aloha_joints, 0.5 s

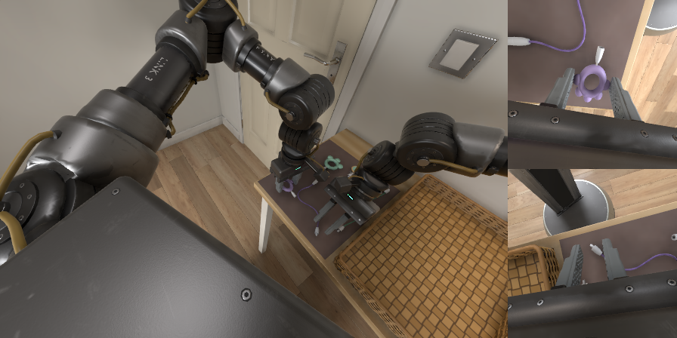R joints 96 11 -106 102 -58 34 31, 372 -10 55, -52 23 -82, 41 91 0, 29. L joints 106 18 -114 119 -66 4 71, 438 129 43, 0 0 -100, -88 47 0, 50. Torso joints 646. Base. Camera 113 40 533, 51 33 -79, 55 -84 0
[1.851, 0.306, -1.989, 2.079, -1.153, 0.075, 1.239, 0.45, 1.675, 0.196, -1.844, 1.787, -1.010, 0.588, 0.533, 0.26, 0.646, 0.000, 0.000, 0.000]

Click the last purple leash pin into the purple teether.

[1.860, 0.382, -2.000, 2.163, -1.159, 0.047, 1.215, 0.35, 1.805, -0.079, -2.048, 1.593, -1.078, 0.832, -0.016, 0.26, 0.646, 0.000, 0.000, 0.000]
